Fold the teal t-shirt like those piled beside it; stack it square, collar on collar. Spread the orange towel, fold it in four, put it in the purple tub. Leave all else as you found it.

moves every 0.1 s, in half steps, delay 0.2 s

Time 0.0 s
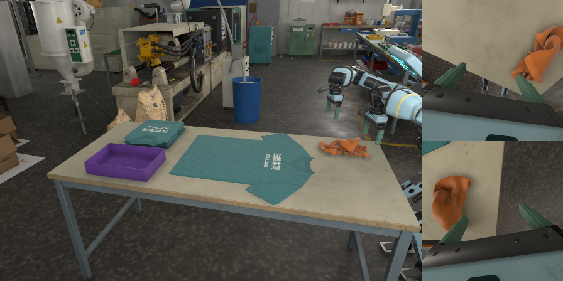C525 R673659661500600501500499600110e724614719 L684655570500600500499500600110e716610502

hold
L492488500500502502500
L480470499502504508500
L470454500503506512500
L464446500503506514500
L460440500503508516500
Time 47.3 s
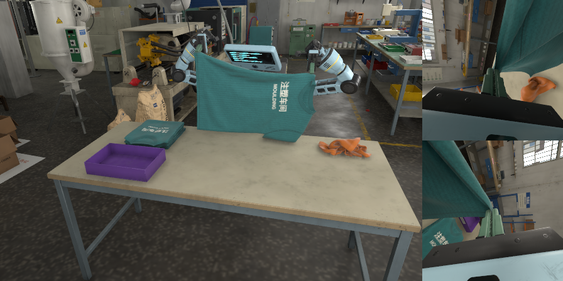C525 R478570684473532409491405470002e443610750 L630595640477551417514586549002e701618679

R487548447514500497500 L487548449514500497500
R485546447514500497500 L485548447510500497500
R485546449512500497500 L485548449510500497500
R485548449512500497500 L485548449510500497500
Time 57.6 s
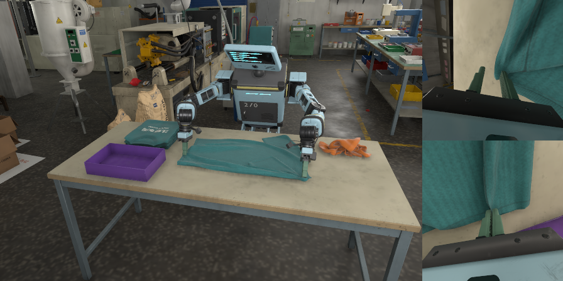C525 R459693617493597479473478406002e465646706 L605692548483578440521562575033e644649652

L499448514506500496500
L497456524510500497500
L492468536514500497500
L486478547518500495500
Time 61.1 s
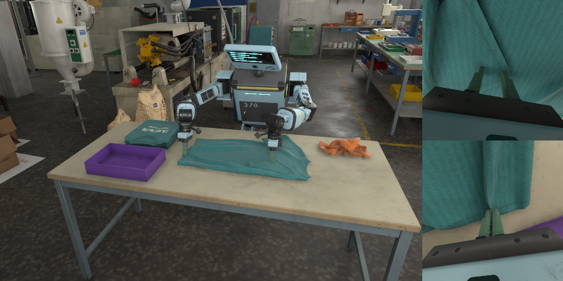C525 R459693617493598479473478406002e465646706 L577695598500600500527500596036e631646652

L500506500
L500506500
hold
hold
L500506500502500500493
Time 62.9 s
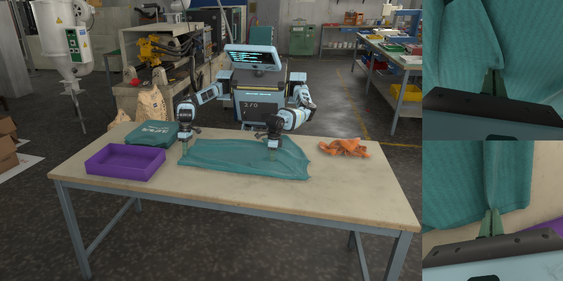C525 R459693617493597479473478406002e465646706 L576696598499600500527500596002e631646652

hold
hold
L502508500
hold
L500506500
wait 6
L502508500
hold
hold
L500506500
hold
hold
hold
L502508500
hold
hold
L500506500
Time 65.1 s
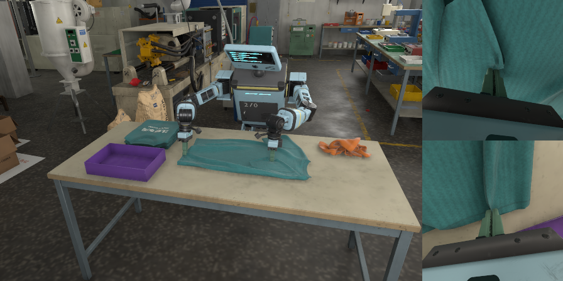C525 R459693617493597479473478406002e465646706 L576695598499600500527501596002e631646652

hold
hold
L500508500
hold
L502506500
hold
hold
hold
L500508500
hold
hold
hold
L502506500
hold
hold
hold
hold
L500508500
hold
hold
hold
L502506500
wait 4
L500508500
hold
hold
L502492500
L506484502500502498500
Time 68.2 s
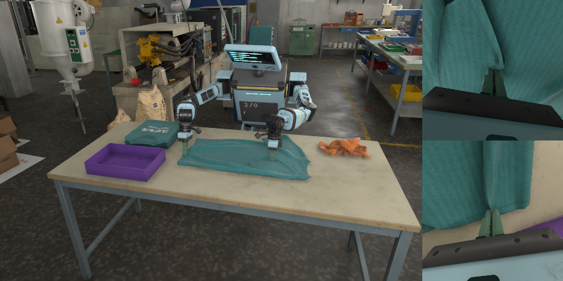C525 R459693617493597479473478406002e465646706 L576696598499600500527501596002e631647652

L510478503
L512476505500500498500
L514480509
L516488509
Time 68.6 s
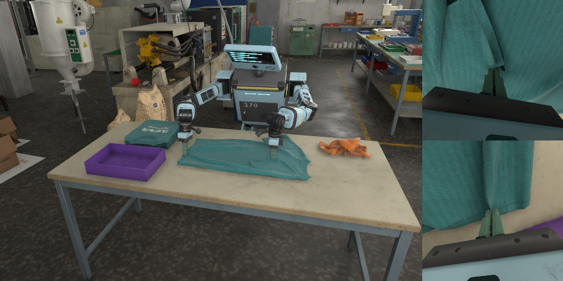C525 R459693617493598479473478406002e465646706 L578691598500600500528500596002e633645651

L521494511
L523496513
L523498515
L521498513
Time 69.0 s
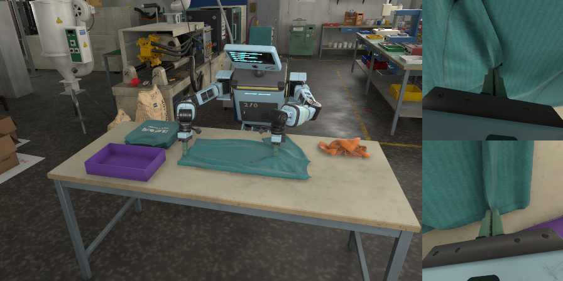C525 R459693617493597479473478406002e465646706 L583689601500600500528500596002e639645651

L514500509
hold
L500500500
hold
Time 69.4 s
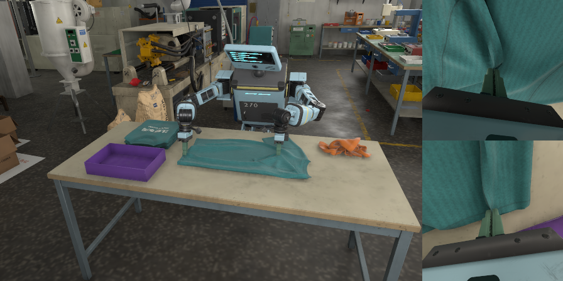C525 R459693617493598479473478406002e465646706 L585689603500600500528500596002e644646651

hold
hold
L500506500
R500500500500500498500 L502512502
L502514502
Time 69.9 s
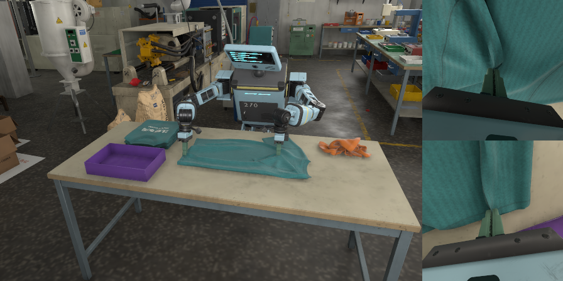C525 R459693617493598479473478406002e465646706 L585689603500600500528500596002e643646651

R500500500498500500510 L504512502502500500507
R500500502498500500507 L504508502
R498500502500500500515 L502504502500500500515
R500498502 L502502502
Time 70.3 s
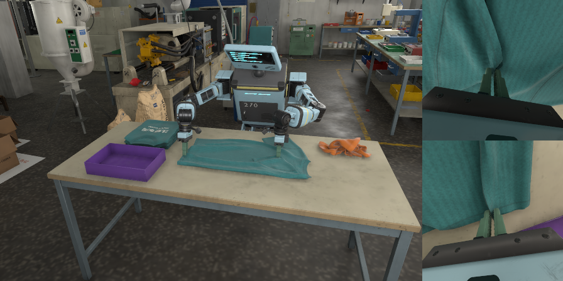C525 R459693617494597478473477406010e464647706 L586692603500600501528499596008e644648652

R502496502500500500515 L502500502500500500508
R502494504502500500500 L502498502
R502492506502500498506 L502496504500500500506
R502492508502500498500 L502494504
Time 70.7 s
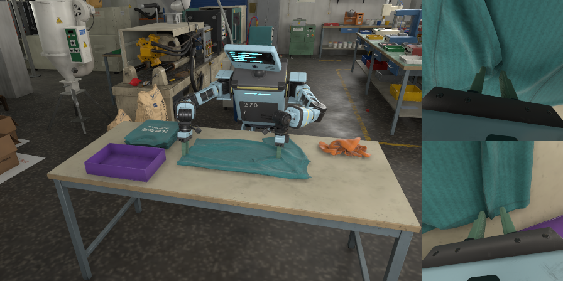C525 R459692618494598479473478406030e464646707 L587692604500600501528499596030e645648652

R502492508 L502492504
hold
hold
L500500500
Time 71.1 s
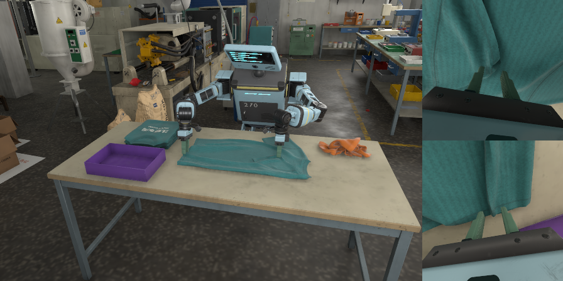C525 R459691619495598479473479406036e463646707 L587691604500600500528499596036e646648652

hold
R500496502 L502496502500500500503
R503476510504498500500 L505476512
R507456522506498498504 L511458523
R508452530508500498500 L514454531498498502500
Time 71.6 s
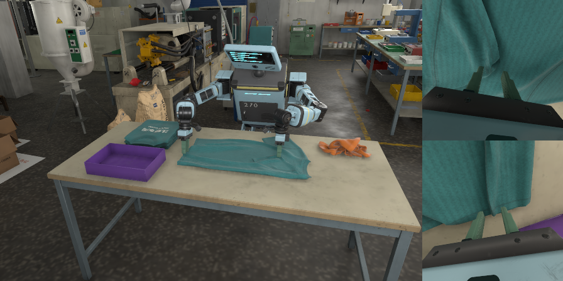C525 R460689620495598481474480406036e463645707 L587689606501600501528499596039e647647652

R510462537508500498500 L516464539e540484504
R512476543508500498500 L520476547e546474504
R513484551508500498500 L523486557e554482509
R517490557508500498500 L527492567e552496511
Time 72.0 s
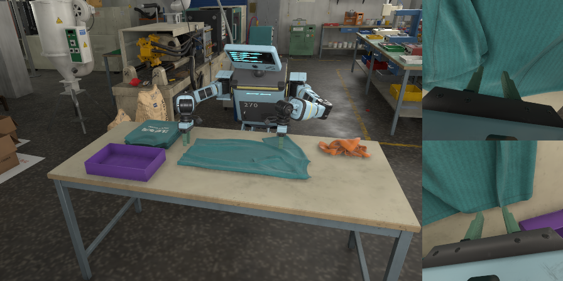C525 R462680628496599486474485405040e459642711 L591681614500600499527501596039e655643652

R519490561506500496500 L528492574e553490513
R519494565508500496500 L530496580e553484515
R520494569508500498500 L530496584e551490517
R522496569508500498500 L530498584e549498519
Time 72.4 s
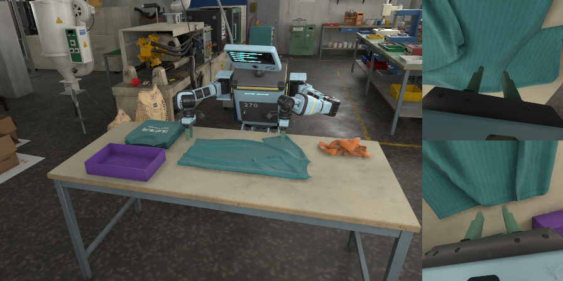C525 R466678643497600492473492404040e452643719 L597679632500600499527501596039e667640655

R520498569508500496500 L532498580
R521502567506500496500 L530502576
R521506563506500498500 L528506570
R519512557506500498500e482498535 L527512563
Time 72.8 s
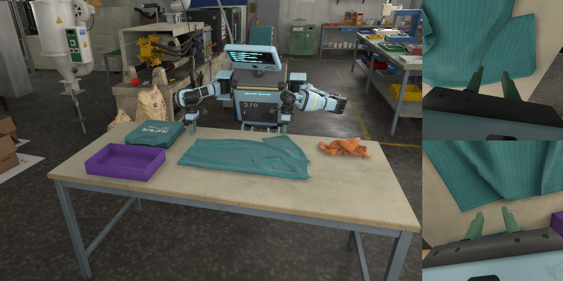C525 R470678656499600496473496404040e446645729 L603679647499600499527501596039e677641659

R519516553504500498500e482502539 L525518557
R519520551504500498500e486508533 L523520553
R516520543 L520518545
R509512524 L511512527
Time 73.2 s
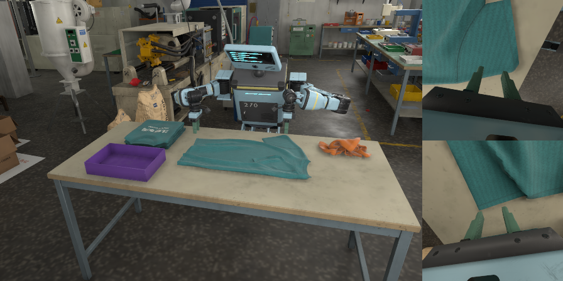C525 R475681669499600499473499404040e443646737 L609682660499600499527501596039e684642663

R504504508 L504504508
hold
hold
R502516502 L502512496
